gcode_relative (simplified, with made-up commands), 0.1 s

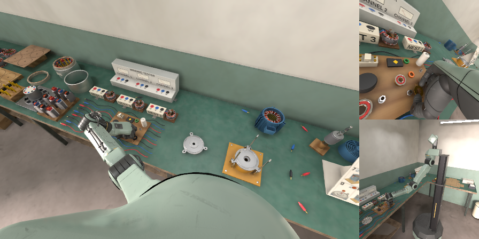R 448 474 12, 1 1 -100, 64 -77 0, 14, tips 22 32 129, 23 77 131, 8 52 89, -13 48 80. Base. Head 19 54. Camera 98 24 848, 55 19 -81, 33 -94 0

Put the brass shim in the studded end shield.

G91 G1 X0.0 Y0.0 Z0.0 A0.0 B0.0 C0.0 S10.1
M100 (thumb) 0.0 1.2 -0.1
M100 (index) -0.1 -1.1 -0.1
M100 (middle) 0.0 0.0 -1.5
M100 (ring) 0.0 -0.5 -1.5
